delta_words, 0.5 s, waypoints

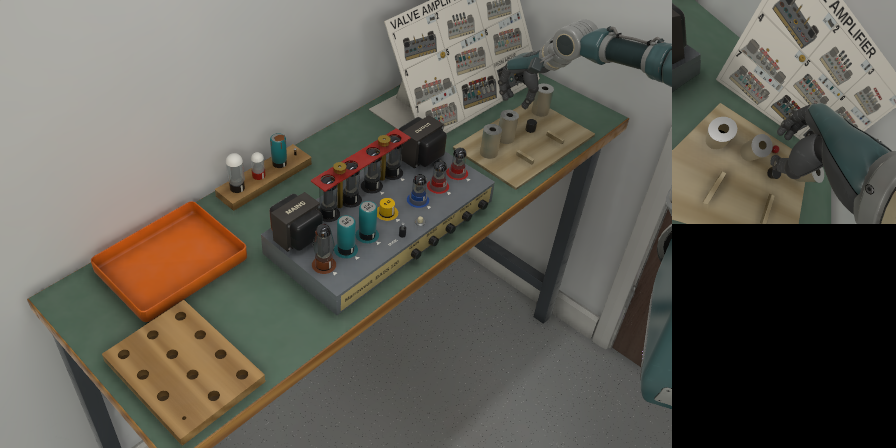R 409 1064 1482, 0 100 1, -66 0 75, 33, tips 15 23 124, 23 71 125, 6 71 125, -10 40 66, -21 39 60. Base. Camera 1175, 0 70 71, 100 0 0

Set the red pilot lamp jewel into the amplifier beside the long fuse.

R right 9 down 63 away 47 cw 15 tipright 1 close 1t500501500i500500500m500500500r500500500l499500500
